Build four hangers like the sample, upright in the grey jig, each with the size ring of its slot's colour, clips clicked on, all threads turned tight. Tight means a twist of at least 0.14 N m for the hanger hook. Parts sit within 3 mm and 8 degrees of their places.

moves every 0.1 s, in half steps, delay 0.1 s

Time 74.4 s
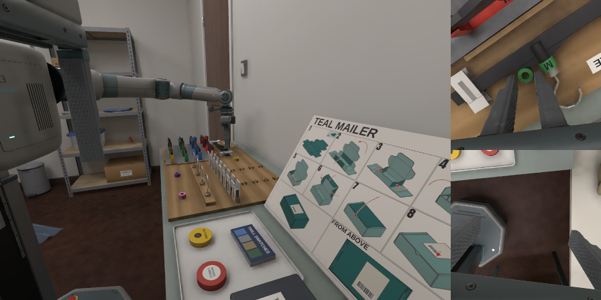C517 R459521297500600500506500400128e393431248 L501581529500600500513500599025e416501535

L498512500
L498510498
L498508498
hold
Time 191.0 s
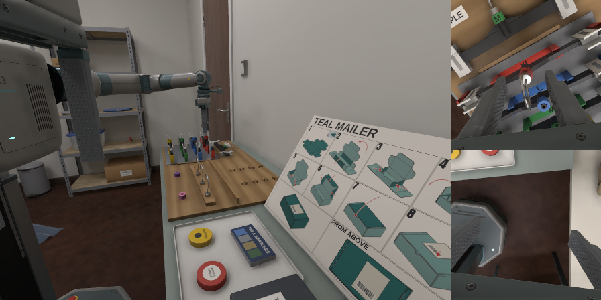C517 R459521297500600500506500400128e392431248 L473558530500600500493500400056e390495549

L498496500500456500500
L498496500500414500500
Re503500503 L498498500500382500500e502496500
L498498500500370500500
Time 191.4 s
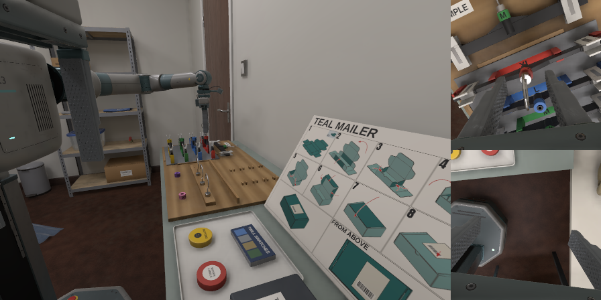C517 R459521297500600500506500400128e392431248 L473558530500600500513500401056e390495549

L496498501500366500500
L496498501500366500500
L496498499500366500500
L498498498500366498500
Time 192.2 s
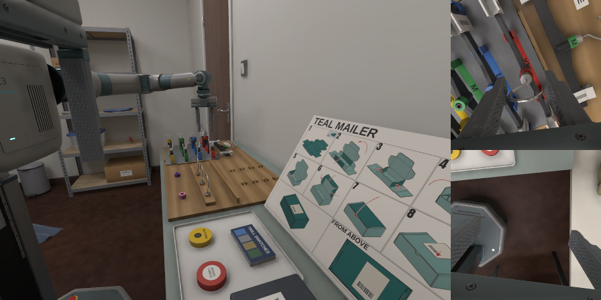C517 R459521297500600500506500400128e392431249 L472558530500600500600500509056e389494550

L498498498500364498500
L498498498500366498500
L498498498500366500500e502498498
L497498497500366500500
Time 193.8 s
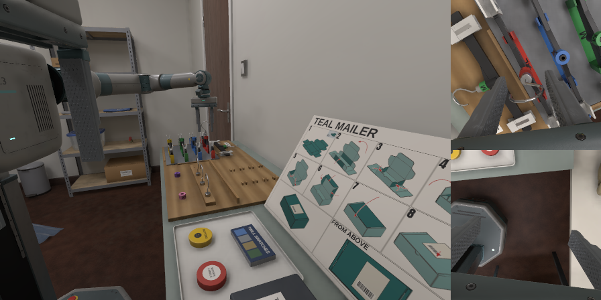C517 R459521297500600500506500400128e392431249 L472558530500600500400500494056e390494549

L500498500500392498500
L500498498500422500500
L498498498500456500500
hold
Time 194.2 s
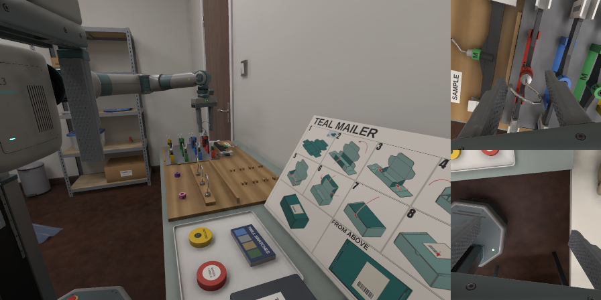C517 R459521297500600500506500400128e392431249 L473558530500600500425500434056e389495550

L498498498500494500500
L498498498500500500460
L498498498500500500460
L498498498500500500460
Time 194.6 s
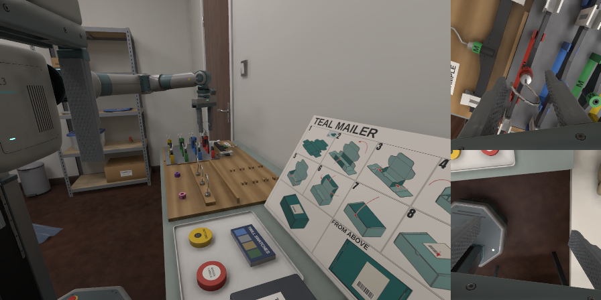C517 R459521297500600500506500400128e392431249 L473558530500600500431500428044e390495549

L498498500500500500492
L498498498500500500495
hold
hold
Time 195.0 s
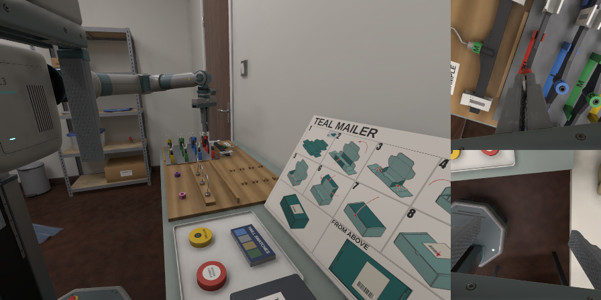C517 R459521297500600500506500400128e392431249 L473558530500600500431500428004e390495549

hold
L498498498500544500500e502494498
L498498498500586500500
L496498499500622500500
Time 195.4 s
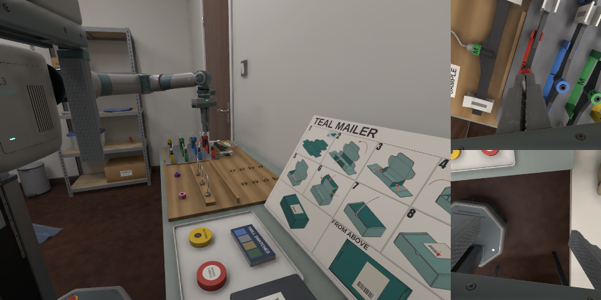C517 R459521297500600500506500400128e392431249 L472558530500600500423500436003e390495549

L496498499500630500500
L498498498500634500500
L498498498500634500500
Re505500505 L498498498500636500500e502496500
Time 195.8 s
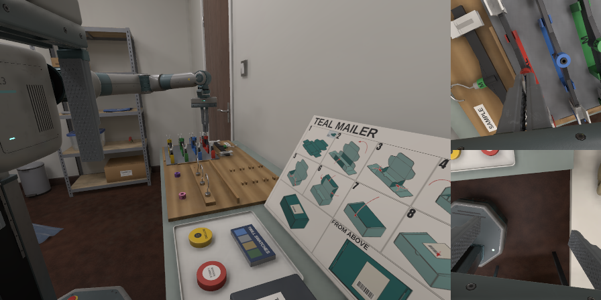C517 R459521297500600500506500400128e392431249 L472558530500600500400500505003e389494549

Re504506499 L498498500500636500500
L498498500500636498500
L498498500500634498500
L498498500500634498500
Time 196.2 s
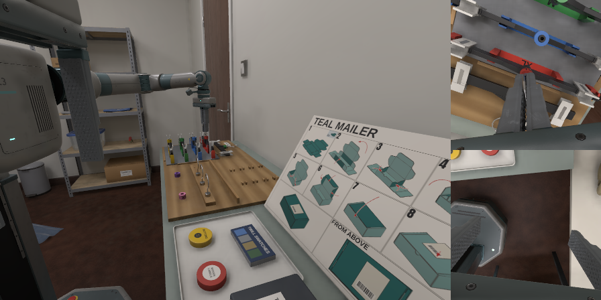C517 R459521297500600500506500400128e392432249 L472558530500600500433500574003e389494549

L498498500500634498500
L500498500500634498500
L500498500500634498500e503498497
L500498500502636500500
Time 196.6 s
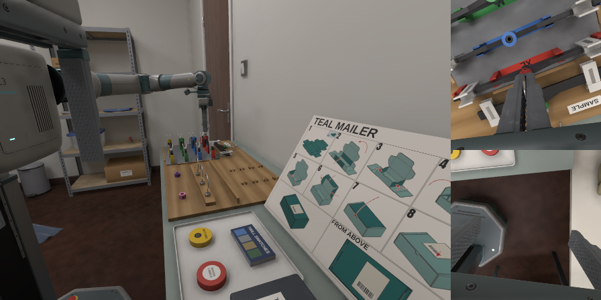C517 R459521297500600500506500400128e392432249 L472558530500600500503500600003e389495550

L500498498502636498500
L500498498500636498500
L500498498500634500500
Re502500502 L502498498500634500500e506496499
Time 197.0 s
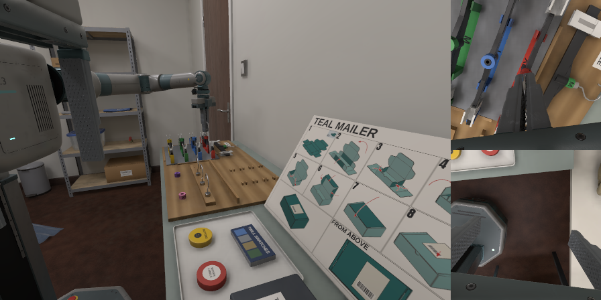C517 R459521297500600500506500400128e392431249 L472558530500600500573500569003e389495550

L501498496500636500500
L499498496500636500500
L499498496500636500500
L499498496500634500500
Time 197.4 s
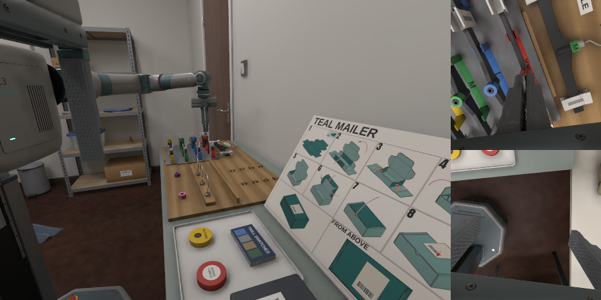C517 R459521297500600500506500400128e392432249 L472558531500600500600500498003e389494550

L499498496500634500500
L499498496500634500500e505500497
L499498494500636500500
L499498494500636500500
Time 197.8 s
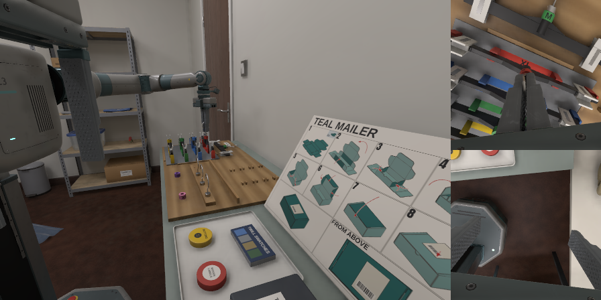C517 R459521297500600500506500400128e392431249 L473558530500600500570500428003e389495550

L497498497500630500500
L497498497500608500500
Re505500505 L497498497500578502540e506496499
L498498498500544502540
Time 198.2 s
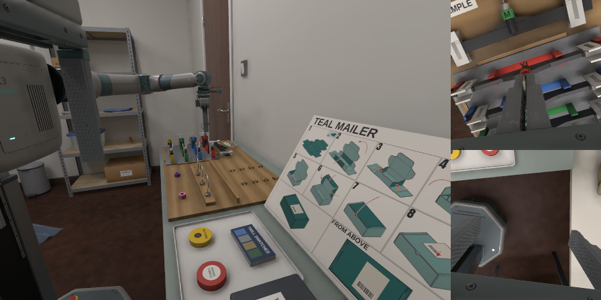C517 R459521297500600500506500400128e392431249 L473558530501600500507500400003e389495550

L498498498500520500540
L498498498500506500520
hold
hold
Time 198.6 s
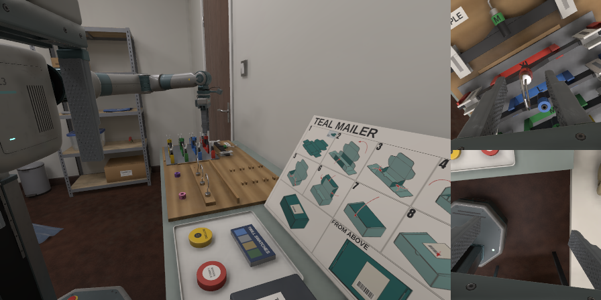C517 R459521297500600500506500400128e392431249 L473558530500600500493500400056e390494549

L498498500500492500500
L498498500500456500500
L498498500500414500500
L498498500500384500500
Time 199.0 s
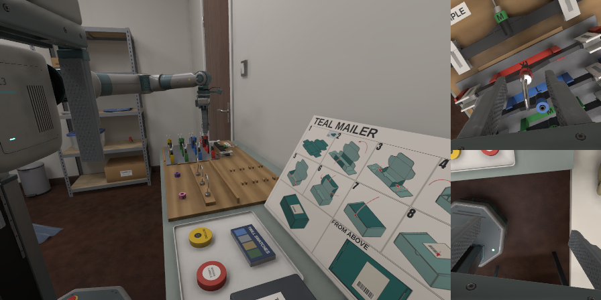C517 R459521297500600500506500400128e392431249 L473558530500600500505500400056e390494549

L498498500500370498500
L498498498500366498500e500498498
L496498499500366498500
L496496499498366500500
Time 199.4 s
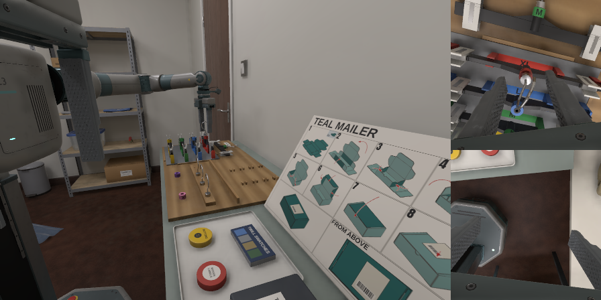C517 R459521297500600500506500400128e392431249 L473558530500600500571500430056e389495549

L496498501498366500500
L498498500498366500500
Re503500503 L498498498500366500500e504496499
L498498498500364500500
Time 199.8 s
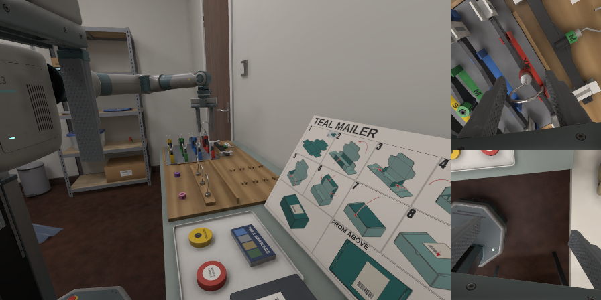C517 R459521297500600500506500400128e392431249 L472558530500600500600500499056e389495550

L496496499500364500500
L496496499500364500500
L496498499500366500500
L497498497500366500500
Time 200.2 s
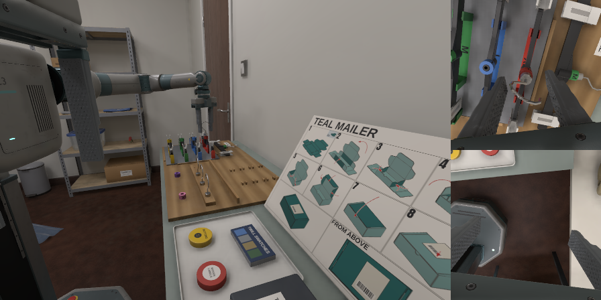C517 R459521297500600500506500400128e392431249 L472558530500600500571500570056e389495550

Re505500503 L497498497500366500500e502496500
L497498497500366500500
L498498498500366500500
L500498498500366500500
